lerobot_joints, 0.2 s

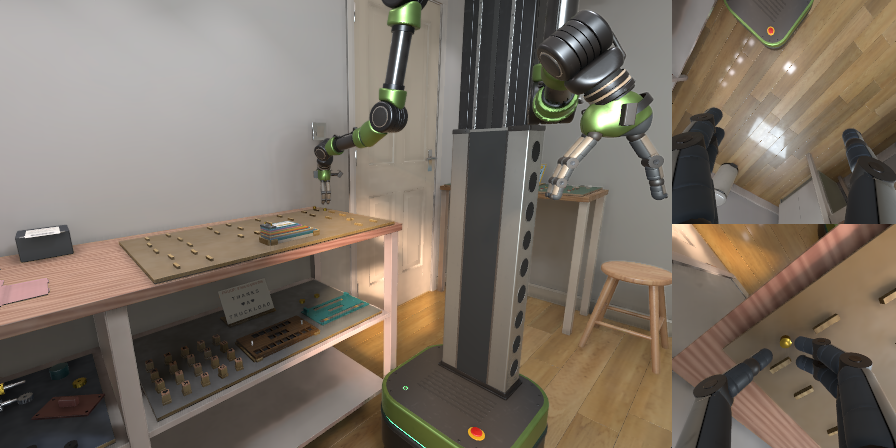R joints 86 3 75 -29 -48 -133, 70 -671 61, 0 0 -100, 50 87 0, 24, tips 0 -21 146, 12 20 147, -12 20 146. L joints 22 -12 116 -42 -110 -89, 321 391 214, 0 0 -100, -58 82 0, 126, tips 0 75 145, 12 -74 147, -12 -74 147. Torso joints 839. Base. Camera 1018 530 295, -63 -75 -22, -76 65 -3
{"right_j1.pos": 86.4, "right_j2.pos": 3.5, "right_j3.pos": 75.2, "right_j4.pos": -28.5, "right_j5.pos": -47.5, "right_j6.pos": -133.1, "right_grip.pos": 19, "right_thumb_x.pos": 0.0, "right_thumb_y.pos": -21.3, "right_thumb_z.pos": 145.6, "right_index_x.pos": 11.5, "right_index_y.pos": 19.9, "right_index_z.pos": 146.8, "right_middle_x.pos": -11.5, "right_middle_y.pos": 20.1, "right_middle_z.pos": 146.3, "left_j1.pos": 21.9, "left_j2.pos": -11.6, "left_j3.pos": 116.3, "left_j4.pos": -41.7, "left_j5.pos": -109.8, "left_j6.pos": -89.4, "left_grip.pos": 100, "left_thumb_x.pos": 0.0, "left_thumb_y.pos": 75.2, "left_thumb_z.pos": 145.4, "left_index_x.pos": 11.5, "left_index_y.pos": -74.1, "left_index_z.pos": 146.5, "left_middle_x.pos": -11.5, "left_middle_y.pos": -74.1, "left_middle_z.pos": 146.5, "t1.pos": 839.1, "forward.pos": 0.0, "left.pos": 0.0, "turn_left.pos": 0.0}

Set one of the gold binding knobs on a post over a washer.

{"right_j1.pos": 86.3, "right_j2.pos": 3.7, "right_j3.pos": 74.1, "right_j4.pos": -29.3, "right_j5.pos": -46.7, "right_j6.pos": -132.1, "right_grip.pos": 19, "right_thumb_x.pos": 0.0, "right_thumb_y.pos": -21.5, "right_thumb_z.pos": 145.7, "right_index_x.pos": 11.5, "right_index_y.pos": 19.8, "right_index_z.pos": 146.8, "right_middle_x.pos": -11.5, "right_middle_y.pos": 20.0, "right_middle_z.pos": 146.3, "left_j1.pos": 21.9, "left_j2.pos": -11.6, "left_j3.pos": 116.3, "left_j4.pos": -41.7, "left_j5.pos": -109.8, "left_j6.pos": -89.4, "left_grip.pos": 100, "left_thumb_x.pos": 0.0, "left_thumb_y.pos": 75.2, "left_thumb_z.pos": 145.4, "left_index_x.pos": 11.5, "left_index_y.pos": -74.1, "left_index_z.pos": 146.5, "left_middle_x.pos": -11.5, "left_middle_y.pos": -74.1, "left_middle_z.pos": 146.5, "t1.pos": 839.1, "forward.pos": 0.0, "left.pos": 0.1, "turn_left.pos": 0.0}
